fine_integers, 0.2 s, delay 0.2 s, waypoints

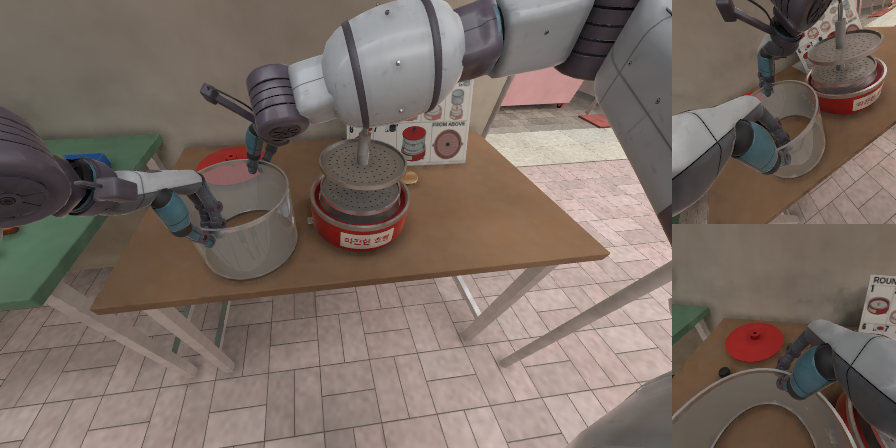R 803 -36 156, 21 41 -89, 89 -45 0, 0, tips 21 49 152, 33 65 154, 3 64 153. L 604 73 157, -8 -15 -98, -89 45 0, 0, tips 20 -50 153, 32 -68 154, 6 -69 154. Base. Camera 253 -30 488, 64 -26 -73, -37 -93 0
80301,-3637,15602,-24111,-14792,-5950,0,2076,4872,15234,3286,6468,15411,312,6371,15316,60354,7348,15658,15655,-25458,1315,0,2038,-4959,15259,3219,-6791,15402,638,-6863,15442,0,0,0

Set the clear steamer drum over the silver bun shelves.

80282,-3734,16535,-24166,-14604,-5947,98,2570,8188,13670,2944,4785,14612,718,4847,14440,60341,7332,16620,15669,-25378,1295,0,2565,-8357,13631,2974,-5166,14664,719,-5120,14481,-9,-10,8
